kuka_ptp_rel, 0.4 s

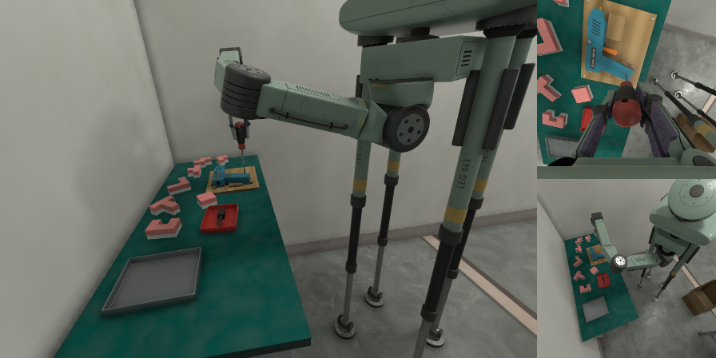R joints 27 106 77 95 73 101 -15, 345 -493 211, 0 0 -100, -94 34 0, 31. Torso joints 604. Base. Camera 828 260 414, -57 -72 -41, -76 65 -7

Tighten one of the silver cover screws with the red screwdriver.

PTP_REL {A1 0.11, A2 -0.45, A3 -0.35, A4 -0.12, A5 0.59, A6 0.47, A7 51.38}
GRIP(22.7)
